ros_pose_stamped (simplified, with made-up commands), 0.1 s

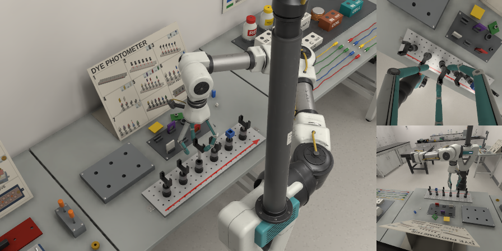R 430 -129 160, -1 1 -100, 2 -100 -1, 56, tips 0 -38 199, 29 15 201, -29 15 200. Base. Camera -328 556 1406, 51 -43 -75, -65 -76 0
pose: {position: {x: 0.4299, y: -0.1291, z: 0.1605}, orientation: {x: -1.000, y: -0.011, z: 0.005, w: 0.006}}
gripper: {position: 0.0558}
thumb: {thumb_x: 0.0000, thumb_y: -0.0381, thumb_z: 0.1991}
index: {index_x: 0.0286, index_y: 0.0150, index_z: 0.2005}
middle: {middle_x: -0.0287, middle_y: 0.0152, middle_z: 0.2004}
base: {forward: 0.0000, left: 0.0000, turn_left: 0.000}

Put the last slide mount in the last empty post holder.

pose: {position: {x: 0.4296, y: -0.1299, z: 0.1503}, orientation: {x: -1.000, y: -0.012, z: 0.005, w: 0.015}}
gripper: {position: 0.0411}
thumb: {thumb_x: 0.0000, thumb_y: -0.0383, thumb_z: 0.1992}
index: {index_x: 0.0223, index_y: 0.0140, index_z: 0.1996}
middle: {middle_x: -0.0225, middle_y: 0.0138, middle_z: 0.1993}
